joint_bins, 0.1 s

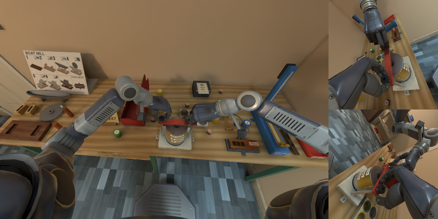R joints 62 79 -98 106 110 -50 -76, 426 -115 215, 30 16 -94, -20 98 10, 40, tips 15 20 124, 24 75 125, 6 74 126, -10 40 66, -22 39 59. L joints 40 52 -70 106 66 -80 -17, 430 43 218, 0 1 -100, -35 94 1, 19, tips 15 -29 124, 23 -64 125, 6 -62 125, -10 -43 56, -22 -42 51. Torso joints 640. Base. Camera 107 5 714, 60 5 -80, 8 -100 0

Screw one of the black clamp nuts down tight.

118 134 128 119 136 119 136 106 128 128 128 128 128 128 128 128 128 128 128 128 128 128 128 128 129 128 128 128 128 128 11 128 128 128 128 128 128 128 128 128 128 128 128 128 128 128 127 128 128 128
